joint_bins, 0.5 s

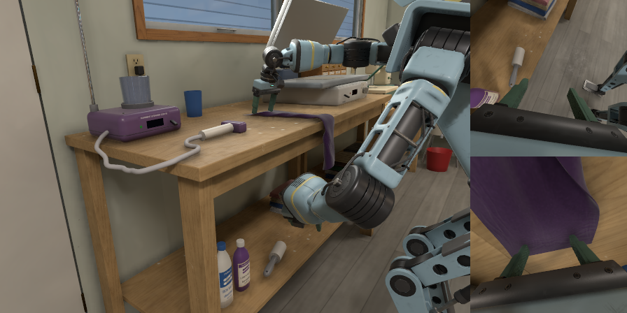R joints 126 -3 -95 40 -97 80 -124, 709 -29 876, 27 -6 -96, 21 98 0, 80. L joints 46 41 -51 94 -109 45 -57, 417 155 530, 14 -62 -77, -98 -20 -1, 78. Torso joints 326. Camera -20 1035 1064, 61 -74 -28, -78 -63 -4

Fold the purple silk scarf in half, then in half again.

128 135 128 144 129 130 134 185 128 128 128 128 128 128 128 181 128
